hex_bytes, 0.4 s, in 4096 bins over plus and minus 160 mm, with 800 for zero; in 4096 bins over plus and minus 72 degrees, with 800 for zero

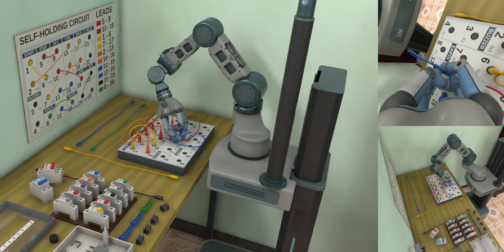R 19 827 1462, 42 79 -45, -54 62 57, 0, tips 0 28 121, 10 0 156, 0 43 158, -10 0 156. Base. Camera 870, 3 47 88, 100 -6 0

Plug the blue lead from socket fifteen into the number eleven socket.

8028577CE800800800FFF8008008008008008008007D77E6800800800800800800
